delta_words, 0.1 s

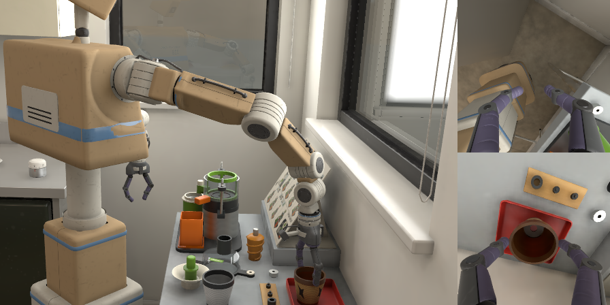R 243 671 1281, 6 100 2, -28 0 96, 83, tips 0 -50 146, 0 50 146. L -325 692 1880, 0 100 0, 87 0 50, 35, tips 0 26 146, 0 -26 146. Base. Camera 1525, 1 26 97, 100 -4 0

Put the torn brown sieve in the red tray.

R right 0 open 13t500493500i500507500 L right 0 tipaway 0 open 1t500500500i500500500 B500500500
